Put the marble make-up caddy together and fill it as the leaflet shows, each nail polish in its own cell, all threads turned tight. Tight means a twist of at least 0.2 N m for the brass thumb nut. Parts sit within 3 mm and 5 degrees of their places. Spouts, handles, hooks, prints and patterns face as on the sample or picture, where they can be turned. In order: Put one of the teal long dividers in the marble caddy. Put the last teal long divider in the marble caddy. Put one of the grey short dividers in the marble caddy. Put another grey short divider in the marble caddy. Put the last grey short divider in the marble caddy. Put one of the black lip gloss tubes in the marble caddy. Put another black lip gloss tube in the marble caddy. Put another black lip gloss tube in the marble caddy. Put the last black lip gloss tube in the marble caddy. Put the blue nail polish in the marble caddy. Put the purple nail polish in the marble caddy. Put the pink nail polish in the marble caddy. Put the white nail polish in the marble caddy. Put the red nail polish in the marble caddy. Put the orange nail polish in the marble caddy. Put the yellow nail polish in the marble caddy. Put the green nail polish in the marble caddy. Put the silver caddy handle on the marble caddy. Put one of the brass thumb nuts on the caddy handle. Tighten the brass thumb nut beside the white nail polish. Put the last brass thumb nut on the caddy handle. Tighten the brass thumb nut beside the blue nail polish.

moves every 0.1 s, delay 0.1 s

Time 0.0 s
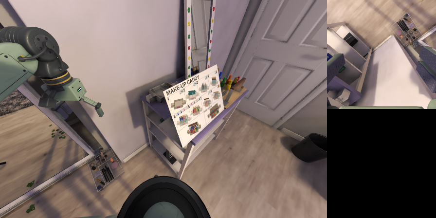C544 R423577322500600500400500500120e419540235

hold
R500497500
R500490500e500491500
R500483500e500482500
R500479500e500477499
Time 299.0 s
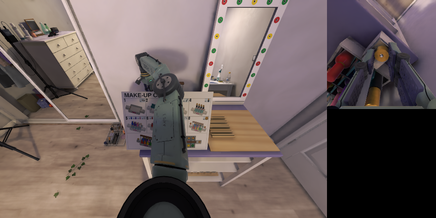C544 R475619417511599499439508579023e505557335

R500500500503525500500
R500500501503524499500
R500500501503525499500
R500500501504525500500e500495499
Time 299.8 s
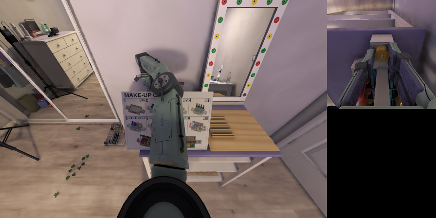C544 R475619417511599499506501600023e504555335

R500500501503525499500
R501499501504525500500
R501499501504526500500e500495499
R501499500503525500500
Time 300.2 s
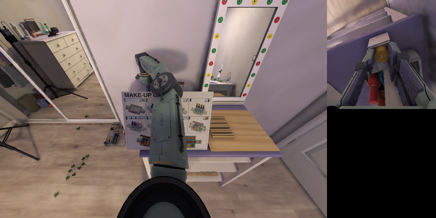C544 R475619417511599499539497592023e504555335

R501499500503525499500
R501499500503524499500
R501500500502517499500
hold
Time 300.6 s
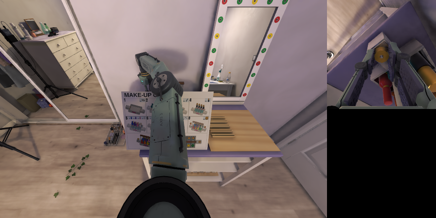C544 R475619417511599499567494574024e503554335

hold
hold
R500500501501500499510
R500500501501500499506
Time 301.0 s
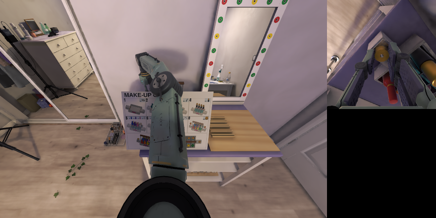C544 R475619417511599498572493569023e503555335

hold
R500500500
R500499500500499500500
R500495500
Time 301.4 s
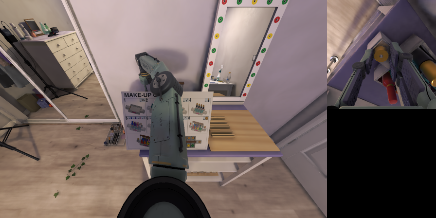C544 R475619417512599499572492569029e503554335

R498489499
R495479499499500501500
R490471497
R483465492e490484494
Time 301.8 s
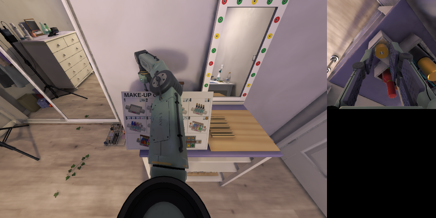C544 R474615417511599499572493569029e502553334

R478461485500500501500e495475492
R481460477500500504500e512465486
R486463471501500506500e528464484
R492467471501501506500
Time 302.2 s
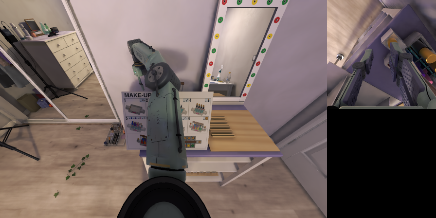C544 R467600412509600499572495569029e501544331

R492471474500500506500e523472483
R495480482499500504500e512479487
R497488489499500503500e506487492
R499496496
